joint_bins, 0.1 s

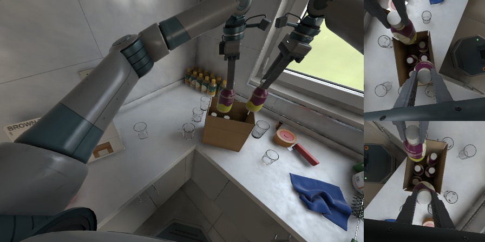R joints 98 36 -74 79 100 -103 -38, 690 -223 410, 1 19 -98, 100 -10 -1, 32. L joints 97 5 -71 69 96 -101 -29, 657 -82 409, -3 -19 -98, -99 10 1, 32. Torso joints 769. Base. Head 12 46. Camera 138 15 695, 68 14 -72, 21 -98 0

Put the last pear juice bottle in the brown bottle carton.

122 128 127 129 124 133 127 0 122 131 126 134 124 132 129 0 128 128 128 128 128 128
